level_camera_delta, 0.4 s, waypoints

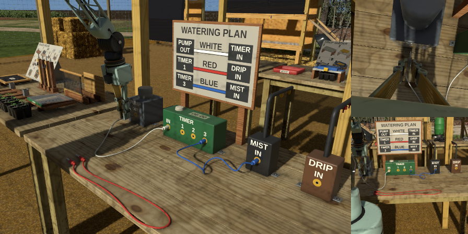R -236 469 1325, 10 99 10, 72 0 -69, 13. Base. Camera 538, 0 34 94, 100 -1 0

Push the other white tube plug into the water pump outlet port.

R503500502500500500487 B500500500
